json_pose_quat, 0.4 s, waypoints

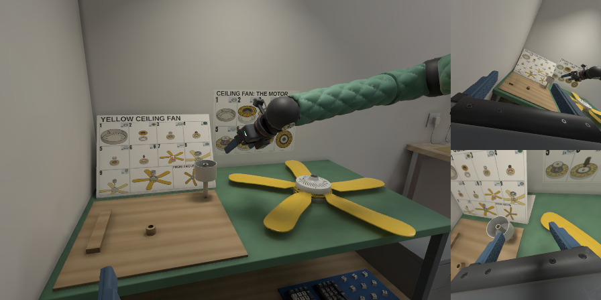R 778 -304 195, 77 -11 -63, -14 -99 0, 92. L 509 285 213, 91 -41 8, -42 -89 20, 110. Base. Camera 277 292 416, 66 -69 -29, -72 -69 3
{"right": {"position": [0.778, -0.304, 0.195], "rotation": [0.030, 0.901, -0.064, 0.428], "gripper": 0.092}, "left": {"position": [0.509, 0.285, 0.213], "rotation": [0.225, 0.675, -0.077, 0.699], "gripper": 0.110}, "base": [0.000, 0.000, 0.000]}

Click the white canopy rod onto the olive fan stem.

{"right": {"position": [0.841, -0.220, 0.170], "rotation": [0.050, 0.896, -0.107, 0.429]}, "left": {"position": [0.508, 0.285, 0.213], "rotation": [0.224, 0.675, -0.078, 0.699]}}
